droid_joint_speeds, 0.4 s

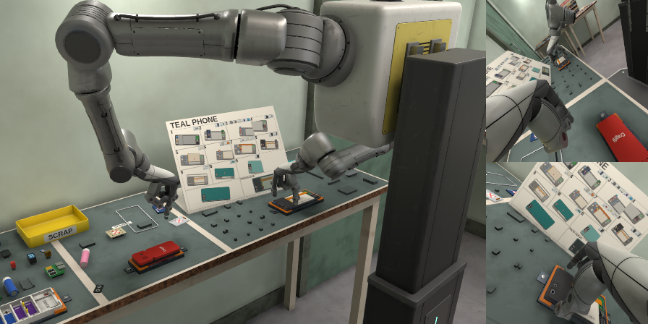R joints 20 37 -83 119 -15 -85 94, 402 -98 39, 1 0 -100, 100 -5 1, 50, tips 11 5 134, 16 96 136, 7 47 80, -11 43 71. L joints 78 66 -139 102 13 22 32, 468 302 97, 0 -1 -100, 3 100 -1, 0, tips 22 -48 87, 19 -51 134, 7 -47 80, -11 -44 71. Torso joints 898. Base. Camera -518 901 697, 69 -62 -37, -66 -75 2

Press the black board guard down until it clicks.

[-0.07, 0.10, -0.03, 0.24, 0.13, -0.12, -0.04, 0.52, 0.000, 0.000, 0.000, 0.000, 0.000, 0.000, 0.000, 0.000, 0.000, 0.000, 0.000, 0.000, 0.00, 0.00, 0.00, 0.00, 0.00, 0.00, 0.00, 1.00, 0.000, 0.000, 0.000, 0.000, 0.000, 0.000, 0.000, 0.000, 0.000, 0.000, 0.000, 0.000, -0.001, 0.000, 0.000, 0.000]
